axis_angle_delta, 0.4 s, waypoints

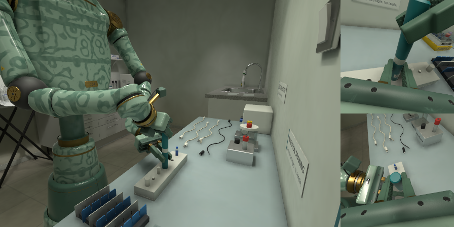R 464 9 157, 10 77 -63, 99 -11 1, 21. L 466 5 70, 87 -36 -34, -39 -92 0, 20. Base. Camera 729 -513 365, -42 88 -23, 90 43 1

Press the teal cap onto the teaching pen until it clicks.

right position: -0.1 -0.1 0.4; rotation: -0.99 0.16 0.02 0.8; gripper: 1.5
left position: 0.0 0.0 0.0; rotation: -0.21 -0.96 -0.18 0.2; gripper: 1.7
base: 0.0 0.0 0.0
